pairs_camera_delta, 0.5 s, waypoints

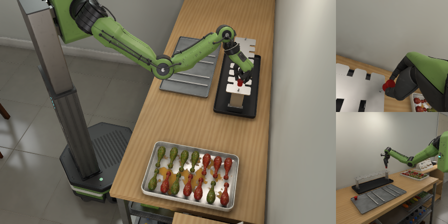R 318 -141 1471, -3 72 69, 82 42 -39, 10, tips 14 29 124, 15 64 125, 7 45 63, -10 44 55. Base. Camera 1200, -1 -67 -74

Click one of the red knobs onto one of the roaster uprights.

position x=-2 y=+10 z=+7 rotation rx=-0.6 ry=-0.2 rz=+0.1 grip=-10 thumb thumb_x=+4 thumb_y=+33 thumb_z=-14 index index_x=+6 index_y=-32 index_z=-15 middle middle_x=+0 middle_y=+0 middle_z=+1 ring ring_x=+0 ring_y=+0 ring_z=+0 | base forward=+0 left=+0 turn_left=+0.0
